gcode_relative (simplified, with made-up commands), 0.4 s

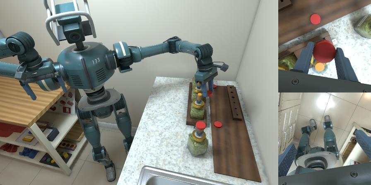R 320 -147 396, 0 0 -100, 0 -100 0, 110. L 408 554 228, 26 10 -96, 34 -94 0, 39. Base. Camera 937 92 761, -77 16 -61, 29 95 -11

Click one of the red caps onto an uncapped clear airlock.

T2 G91 G1 X-35.0 Y-12.9 Z5.2 A1.1 B-2.5 C-4.8 S27.6
